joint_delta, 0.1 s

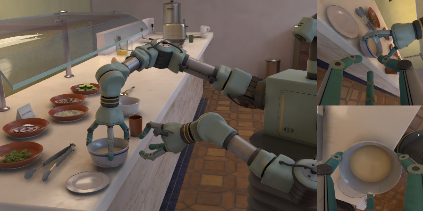R joints -46 126 37 82 -96 93 53, 514 -480 63, 4 -7 -100, -42 90 -8, 126, tips 0 -75 147, 59 34 147, -60 36 147. L joints 73 -8 -69 87 -139 54 1, 480 -335 100, 22 -89 -41, 10 -40 91, 44, tips 0 30 147, 26 -15 147, -26 -15 147. Torso joints 350. Camera 1209 432 557, -68 -67 -30, -69 72 -2

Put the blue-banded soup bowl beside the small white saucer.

R500498501503499497503485t500518503i475488501m526485501 L500500500501499500501501t500500500i500500500m500500500
